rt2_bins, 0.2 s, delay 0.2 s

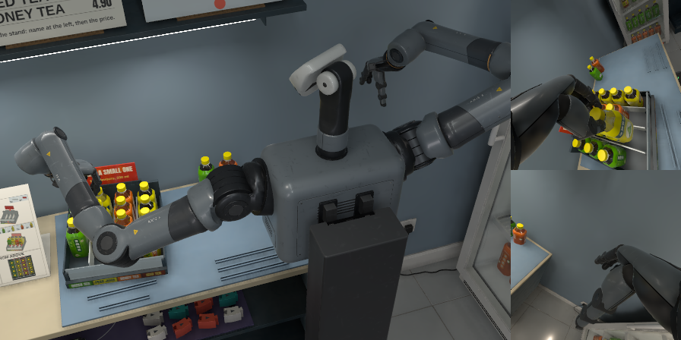R 441 -298 497, 0 0 -100, 100 -1 0, 96, tips 17 -13 122, 29 106 123, 6 107 125, -18 107 121. L 456 551 326, 0 0 -100, -52 85 0, 19, tips 16 -28 123, 25 -64 124, 6 -63 125, -14 -43 56. Camera -858 415 1476, 73 -20 -66, -28 -96 -3

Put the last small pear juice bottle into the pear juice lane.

0 128 128 128 128 128 128 0 128 128 128 128 128 128 128 128 128 128 128 128 128 129 104 128 128 128 245 128 128 128 128 128 128 128 128 128 128 128 128
